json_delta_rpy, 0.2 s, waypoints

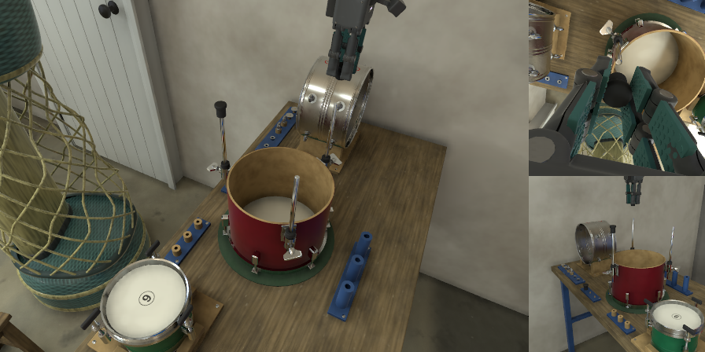R 1002 -272 1212, -2 0 -100, -44 -90 1, 22. Base. Camera 850 -948 1556, 0 71 -70, 100 2 2

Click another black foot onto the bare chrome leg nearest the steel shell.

{"arm": {"position": {"x": 6.8, "y": -4.0, "z": 0.6}, "rotation": {"roll": -0.3, "pitch": -1.2, "yaw": 0.4}, "grip": 0.00}, "base": {"forward": 0.1, "left": 0.0, "turn_left": 0.0}}
